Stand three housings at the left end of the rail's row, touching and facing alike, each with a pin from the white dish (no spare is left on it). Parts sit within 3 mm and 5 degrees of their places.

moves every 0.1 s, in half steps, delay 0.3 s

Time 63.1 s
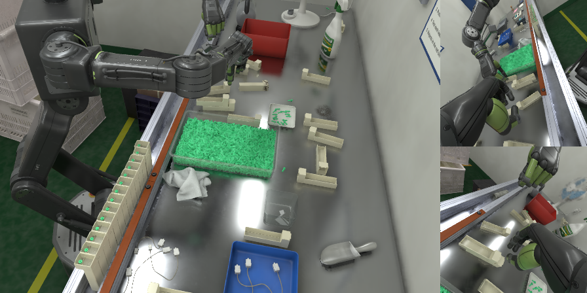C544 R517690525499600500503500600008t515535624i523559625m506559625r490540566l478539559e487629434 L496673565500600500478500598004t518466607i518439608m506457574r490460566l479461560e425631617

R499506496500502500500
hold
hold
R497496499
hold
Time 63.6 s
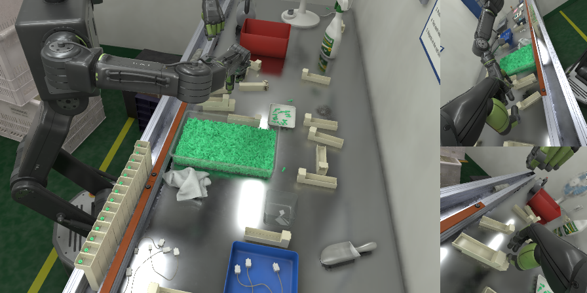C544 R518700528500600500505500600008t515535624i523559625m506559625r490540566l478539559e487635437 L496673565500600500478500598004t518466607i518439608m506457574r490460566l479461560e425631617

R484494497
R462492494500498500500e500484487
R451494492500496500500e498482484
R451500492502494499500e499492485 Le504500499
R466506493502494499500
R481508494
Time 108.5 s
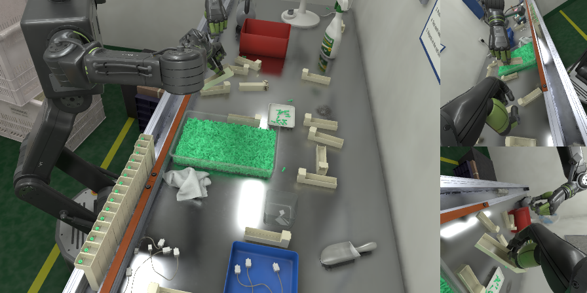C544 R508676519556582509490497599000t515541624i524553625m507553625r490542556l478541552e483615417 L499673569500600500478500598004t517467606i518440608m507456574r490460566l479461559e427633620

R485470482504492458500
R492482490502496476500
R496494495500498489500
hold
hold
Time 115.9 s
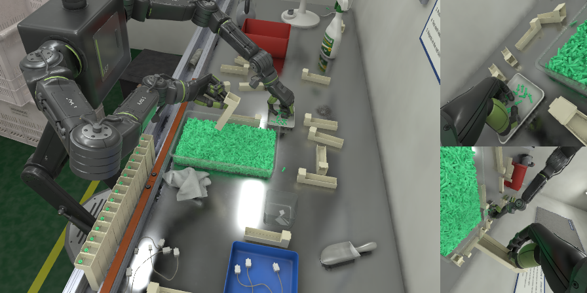C544 R512662453592535481520500598000t515540624i524553625m507553625r490543556l478542551e445627367 L564722511500600500411500547004t517467606i518440608m507456574r490460566l479461559e491650574

L498496501
hold
L497498499
hold
hold
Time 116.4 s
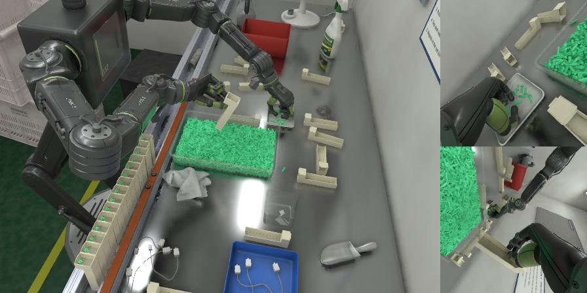C544 R512662453592534481520500598000t515541624i524553625m507553625r490543556l478542551e445627367 L564723511500600500411500546004t517467606i518440608m507456574r490460566l479461559e491650574

hold
L495498498500504500500
L494498496500508500500
L496498495500510500500i499499501
L496498495500510500500
hold
L497500499
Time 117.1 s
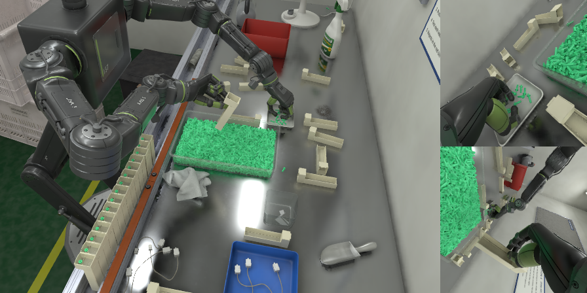C544 R512662453592535481520500598000t515541624i524553625m507553625r490543556l478542551e445627367 L564723511500600500412500548004t517467606i518440608m507456574r490460566l479461559e491650574

L497502499
hold
hold
hold
hold
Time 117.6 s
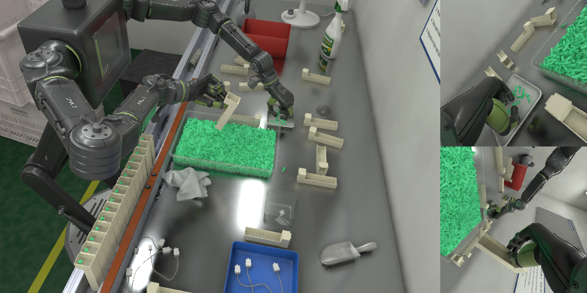C544 R512662453592534481520500598000t515541624i524553625m507553625r490543556l478542551e445627367 L563723510500600499415501553004t517467606i518440608m507456574r490460566l479461559e491650574

hold
hold
hold
L496500501502500499500
L496498501i499498501
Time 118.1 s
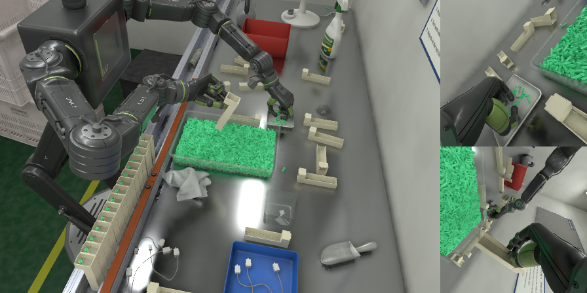C544 R512662453592534481520500598000t515541624i524553625m507553625r490543556l478542551e445627367 L563723510500600499415501553004t517467606i518440608m507456574r490460566l479461559e491650574

L496498499503504501500
L494498500501506502500
L494500500500506500500
L496502499
Li499500500
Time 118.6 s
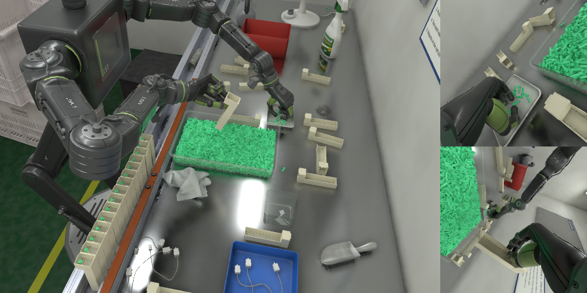C544 R512662453592535481520500598000t515541624i524553625m507553625r490543556l478542551e445627367 L563723510500600500416500554005t517467606i518439608m507456574r490460566l479461559e491650574

hold
hold
Li499501501
hold
L496498501
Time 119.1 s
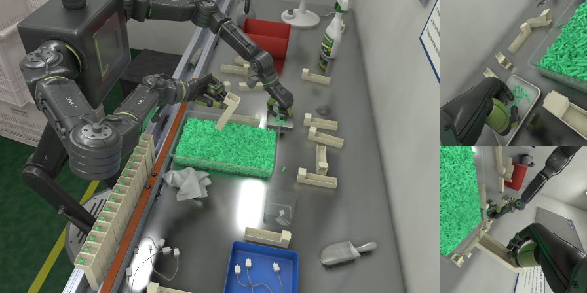C544 R512662453592534481520500598000t515541624i524553625m507553625r490543556l478542551e445627367 L563723510500600500417500556005t517467606i518439608m507456574r490460566l479461559e491650574

L496498501501496502500
L496500499500492500500
L496500499500494500500
L496502499
hold
L496502501
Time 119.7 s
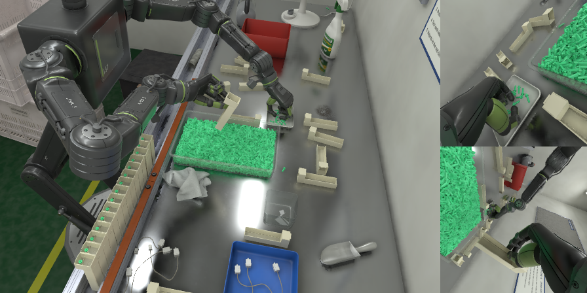C544 R512662453592535481520500598000t515541624i524553625m507553625r490543556l478542551e445627367 L563723510500600500415500553004t517467606i518440608m507456574r490460566l479461559e491650574

hold
Li499499500
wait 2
L496500501
hold
Rt500511495 L496498499500498500500t501501501
L494500500
Li499499501
L498502501
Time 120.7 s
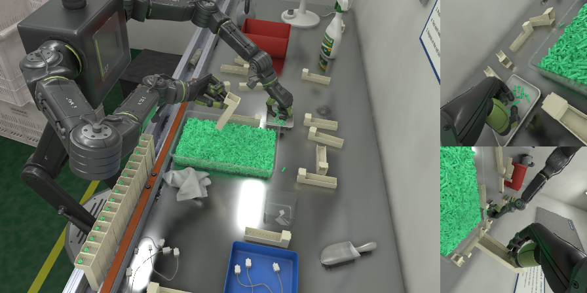C544 R512662453592535481520500598000t515541624i524553625m507553625r490543556l478542551e445627367 L562723510500600500415500553004t517466606i518440607m507456574r490460566l479461559e490650574

L498502501
hold
hold
L498500501502500499500
Lt500501500
L496500499500498500500
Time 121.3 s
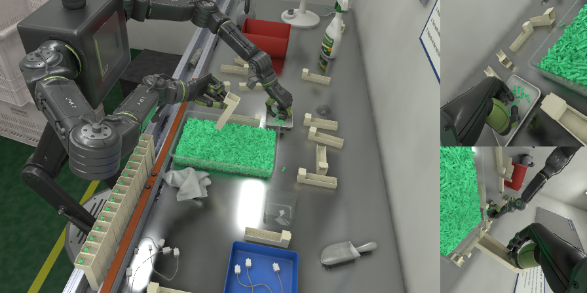C544 R512662453592534481520500598000t515540624i524553625m507553625r490543556l478542551e445627367 L562723510500600500415500552004t518467606i518440607m507456574r490460566l479461559e490650574

L496500499500496500500i499498502
L496500499
L496502499
Lt500501501
hold
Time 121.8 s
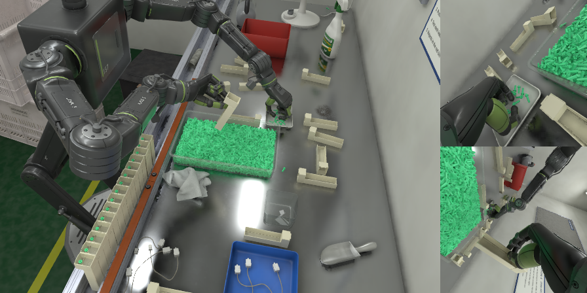C544 R512662453592535481520500598000t515540624i524553625m507553625r490543556l478542551e445627367 L562723510500600500414500551004t518466606i518440608m507456574r490460566l479461559e490650574

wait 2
L499486503
L504466505
L516444509i500500499
L522438514i500501499
L522444514i500501499e506472500
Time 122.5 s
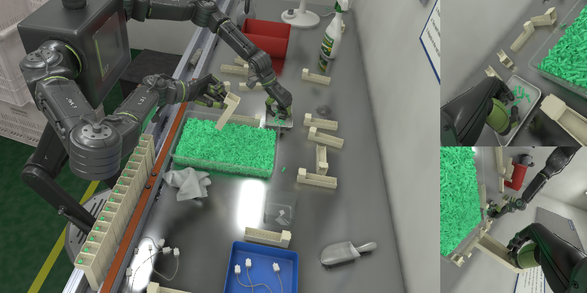C544 R512662453592535481520500598000t515540624i524553625m507553625r490543556l478542551e445627367 L562722510500600500414499551005t518467607i518439609m507456574r490460566l479461559e490650575

L514458510t500499499
L506476506
Rt501511496i498494497
hold
hold
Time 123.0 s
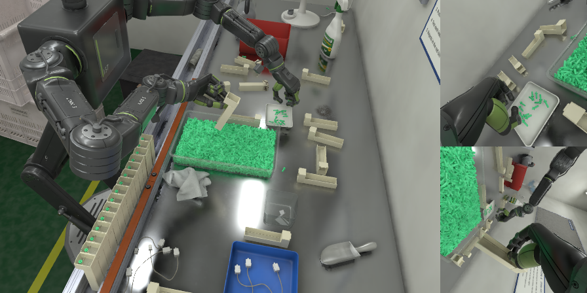C544 R512662453592535481520500598000t515540624i524553625m507553625r490543556l478542551e445627367 L567708513500600500414500551005t518467607i518439608m507456574r490460566l479461559e491643576

L484518491499494498500
L473538484499488498500
L471542483500488500500
L476532485500490500500
L485518493500494500500
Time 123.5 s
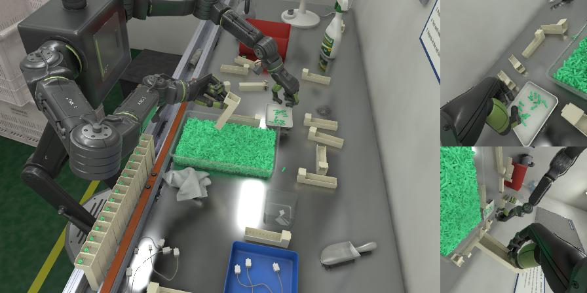C544 R512662453592535481520500598000t515540624i523553625m507553625r490543556l478542551e445627367 L566709512500600500413500549005t517467606i518439608m507456574r490460566l479461559e491644576

hold
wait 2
L497500499
L497504499
L498508501
L498508501500498500500
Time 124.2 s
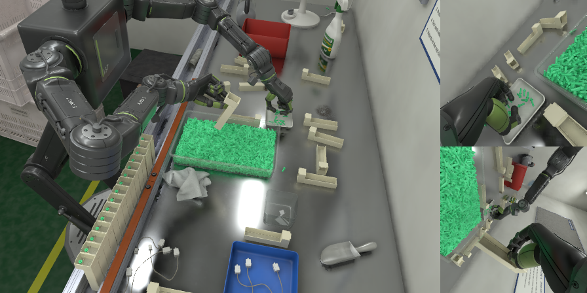C544 R512662453592535481520500598000t515540624i523553625m507553625r490543556l478542551e445627367 L562717510500600500410500543005t517467606i518439608m507456574r490460566l479461559e490648576

L496508501
L496508499
L498508501
L497508499
L497508499
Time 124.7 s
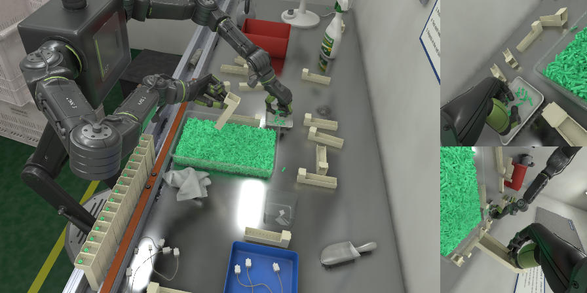C544 R512662453592535481520500598000t515540624i523553625m507553625r490543556l478542551e445627367 L562719509500600500409500542005t517467606i518439608m507456574r490460566l479461559e490649575

L498506501
L498504501
L498504501
L498504501
Ri499495499 L498504501
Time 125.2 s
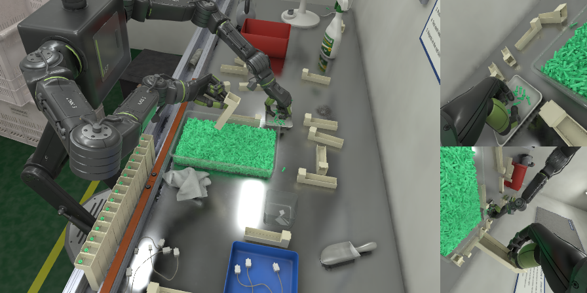C544 R512662453592535481520500598000t515540624i523553625m507553625r490543556l478542551e445627367 L561722509500600500409500542004t517467606i518439608m507456574r490460566l479461559e490650575

L498496501
L496496501
hold
hold
hold
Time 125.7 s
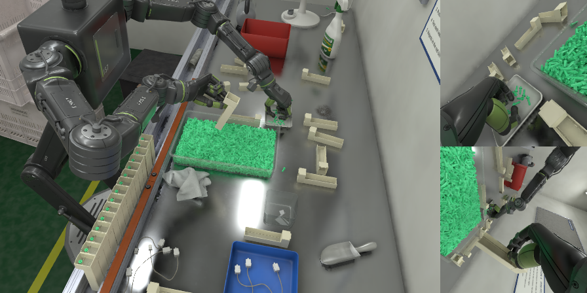C544 R512662453592534481520500598000t515541624i523554625m507553625r490543556l478542551e445627367 L562723509500600500409500542004t517467606i518439608m507456574r490460566l479461559e490651574

hold
L495498498500506500500
L495498498500510500500
L496500499500508500500
hold
hold
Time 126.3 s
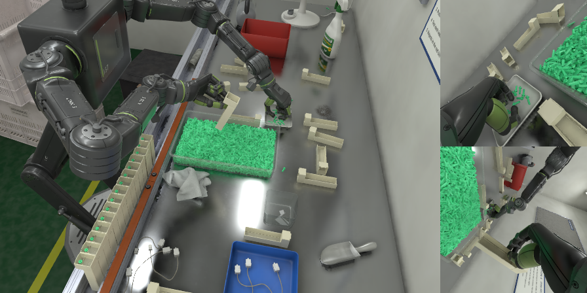C544 R512662453592535481520500598000t515540624i523553625m507553625r490543556l478542551e445627367 L561723509500600500410500545004t517467606i518439608m507456574r490460566l479461559e490651575

Li500501500
L497498499
L496498499500506500500
L495496498498512501500
L497498499
L497500499
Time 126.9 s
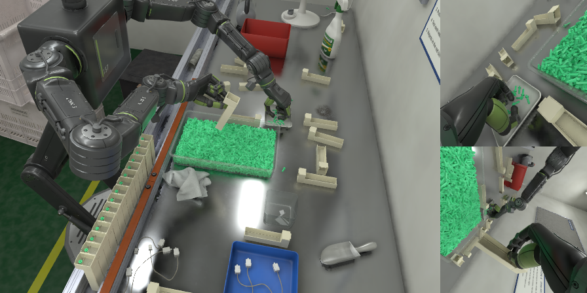C544 R512662453592535481520500598000t515540624i523553625m507553625r490543556l478542551e445627367 L561723509500600500412500547004t517466606i518440608m507456574r490460566l479461559e490650575

Li500499500
hold
L498500501
L498500501502502499500
hold
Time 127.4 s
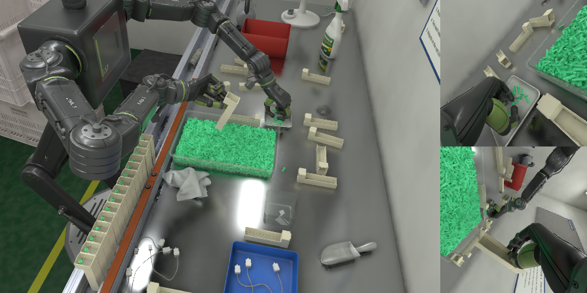C544 R512662453592534481520500598000t515540624i523553625m507553625r490543556l478542551e445627367 L560723509500600499414500551004t517466606i518440607m507456574r490460566l479461559e490650575

L498500501500500500500
Rt501510497i499494498 Lt500496500i500504501
L498498501
Li500504500
Lt500498500i501505500
Lt500502500i500501500
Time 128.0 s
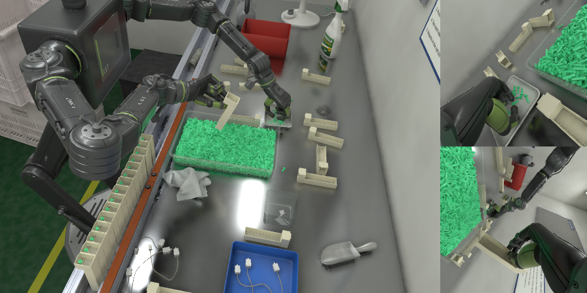C544 R512662453592534481520500598000t515540624i523553625m507553625r490543556l478542551e445627367 L561723509500600499414500552003t517466606i518440607m507456574r490460566l479461559e490650575

Lt500500499i500502499m500500498r500500498l500500499
Lm500500497r500500497l500500497
Lt500497498i500502499m500500497
Lm500500497r500500497l501499498
Lm500500497r500500497l501499498
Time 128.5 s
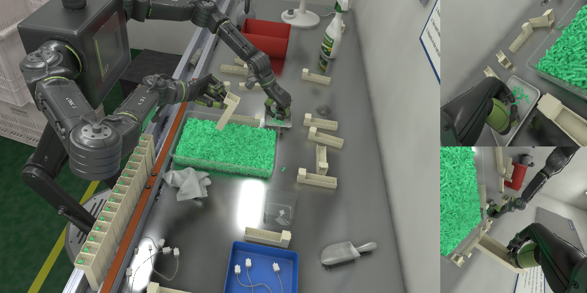C544 R512662453592535481520500598000t515540624i523553625m507552625r490543556l478542551e445627367 L561723509500600499414500552000t517464606i519444608m507456574r490460566l479461559e490650575

Lt501498500m500500497l500499498
hold
Lt500499500i500501500m500500501r500500501l500500501
Lt500501500i500499500m500500502
Lt500503501i500497500
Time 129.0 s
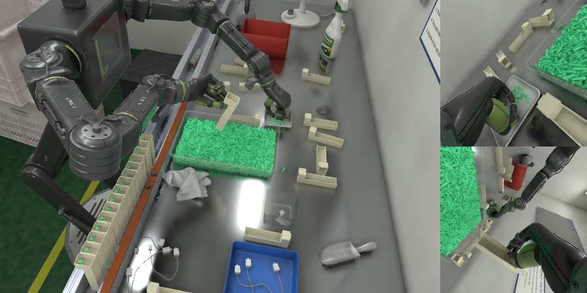C544 R512662453592535481520500598000t515540624i523553625m507552625r490543556l478542551e445627367 L561723509500600499414500552000t517463605i519445607m507456569r490460561l479460555e490650575

hold
Lt500502500
hold
Lt499502499
Lt499499499i499499500
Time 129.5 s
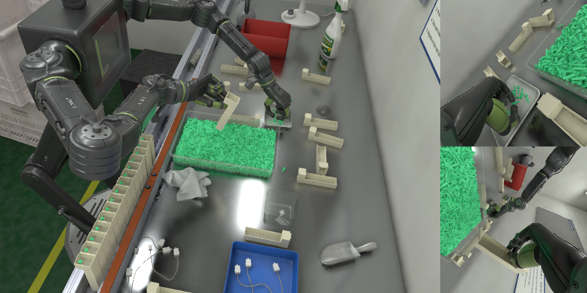C544 R512662453592535481520500598000t515540624i523553625m507552625r490543556l478542551e445627367 L561723509500600500414500552001t518465606i519443607m507456570r490460562l479460556e490650575

hold
Lt500499500
hold
Li499499501
Lt501496501i500503501m499501504r500500504l500501504
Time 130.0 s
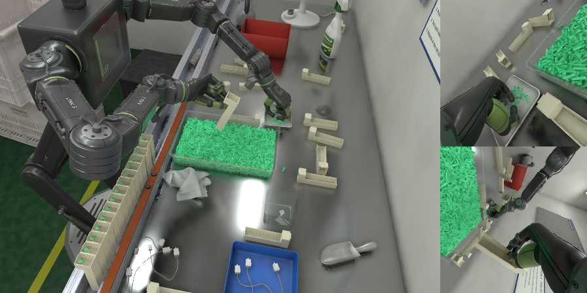C544 R512662453592535481520500598000t515540624i523553625m507552625r490543556l478542551e445627367 L561723509500600499414500552002t517465605i518442607m507456570r490460562l479460556e490650575

hold
Li500504501
Lt500502500i500501500
Lt500500499i500502498m500499499r500499499l501500499
Lm500500497r500500497l501500497
Lt500497499i500503499
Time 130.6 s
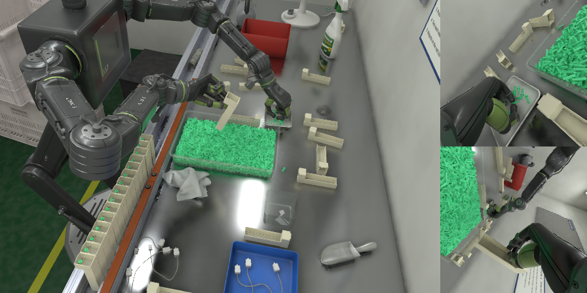C544 R512662453592534481520500598000t515540624i523553625m507552625r490543556l478542551e445627367 L561723509500600499414500552000t518462606i518444608m506457573r490460565l478461560e490650575

Li500502500m500500497r500500497l500500497
Lm500500497r499500497l500500498
Lm500500497l500500498
Lr500499498l500499498
L498496501m500499498
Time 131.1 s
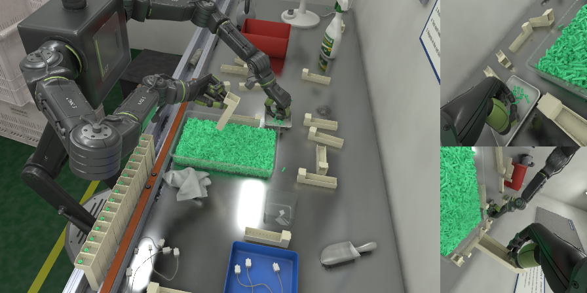C544 R512662453592535481520500598000t515540624i523553625m507552625r490543556l478542551e445627367 L561723509500600499414500552000t517463606i519445607m506457570r491460562l479461556e490650575

L497492499
L497486499
L498478501t501497499i501503499r499499499
L501474502
L506466506
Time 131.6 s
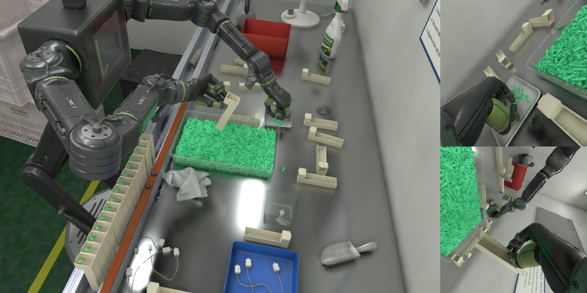C544 R512662453592535481520500598000t515540624i523553625m507552625r490543556l478542551e445627367 L560722509500600500414500552000t517463606i519444608m506456566r490459560l479460554e490650575

L512456511
L517444511
L517440513
L515448512
L509464507
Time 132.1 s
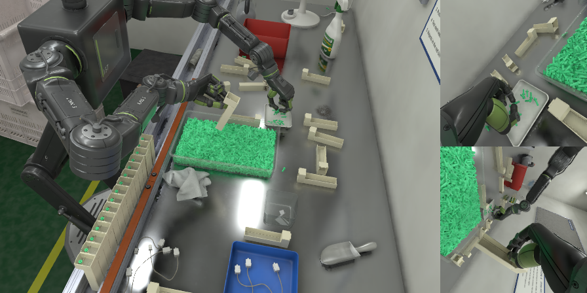C544 R512662453592534481520500598000t515540624i523553625m507552625r490543556l478542551e445627367 L562715510500600500414500552000t518462606i519445608m506456566r490458559l478460554e490647577

L503480503
Rt501511496i499494497
hold
hold
L493478498500506500500
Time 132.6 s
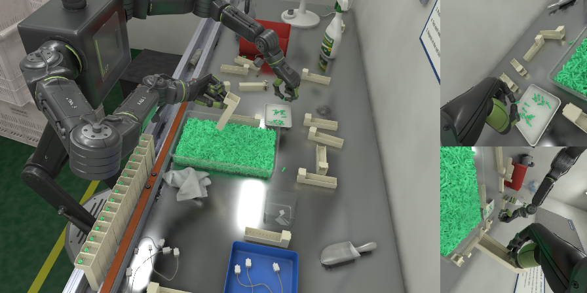C544 R512662453592535481520500598000t515540624i523553625m507552625r490543556l478542551e445627367 L566704513500600500414500552000t518462606i519445608m506456566r490458559l478460554e491642578

L484458497500514500500
L462446494500536500500e489478523
L440444492500556500500e487476528
L429442491500568500500
L424442489500574500500
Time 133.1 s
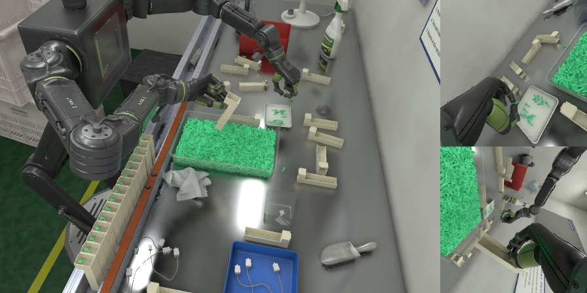C544 R512662453592535481520500598000t515540624i524553625m507553625r490543556l478542551e445627367 L565700513500600500417500556000t518462606i519445608m506456566r490458559l478460554e490641579

L421442488500578500500
L424442489500576500500
L428446489500570500500
L435450489500564500500
L448462491501550502500e509488488
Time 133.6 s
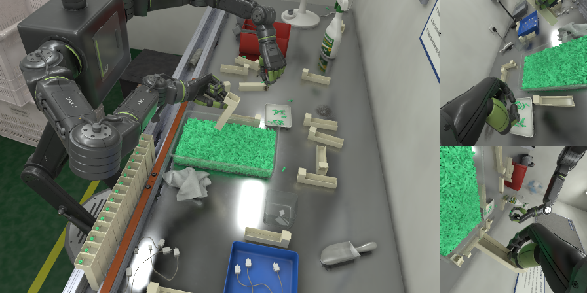C544 R512662453592534481520500598000t515540624i524553625m507553625r490543556l478542551e445627367 L545683510500600500473500596000t518462606i519445608m506456566r490458559l478460554e486637586

L464474494501534502500e509490488
L480486497501518502500e506496492
Le504498494
hold
L498498501
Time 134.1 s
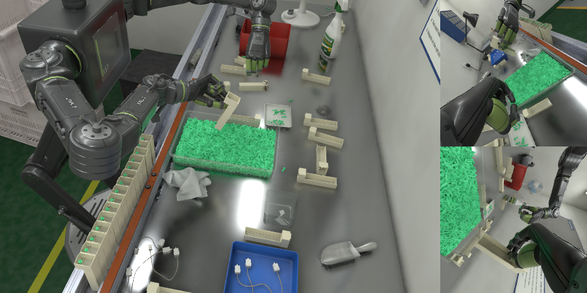C544 R512662453592534481520500598000t515540624i524553625m507553625r490543556l478542551e445627367 L531673508501600500518500598000t518462606i519445608m506456566r490458559l478460554e487634585

hold
B494497500
B484491500
B473484500
B463478500
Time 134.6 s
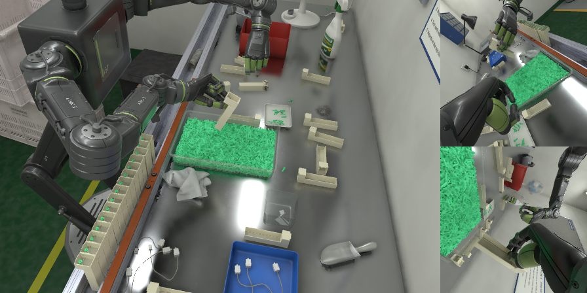C544 R512662453592535481520500598000t515540624i524553625m507553625r490543556l478542551e445627367 L531673508500600500519500598000t518462606i519445608m506456566r490458559l478460554e487634584

B455473500
B450470501
B447469501
B446469501
B449470500
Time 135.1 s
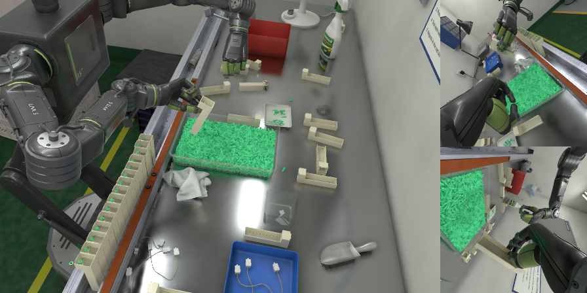C544 R491662446592534481520500598000t515540624i524553625m507553625r490543556l478542551e427627360 L510673501500600500519500598000t518462606i519445608m506456566r490458559l478460554e470634579

B453473500
B459476500
B468481501
B478487500
B489494500
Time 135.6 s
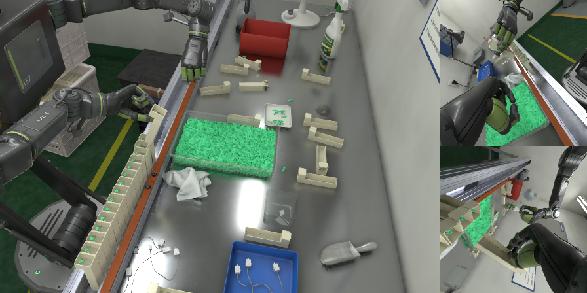C544 R463662437592534481520500598000t515540624i524553625m507553625r490543556l478542551e397627350 L482673491500600500519500598000t518462606i519445608m506456566r490458559l478460554e439634568

L506502504498500501500
hold
hold
L496496499
hold
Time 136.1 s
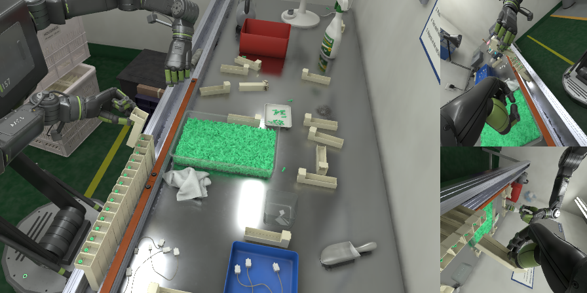C544 R452662433592534482519500598000t515540624i524553625m507553625r490543556l478542551e385627346 L471673488500600500519500598000t518462606i519445608m506456566r490458559l478460554e427634564

hold
hold
hold
hold
R499498504499500498500 L500502500
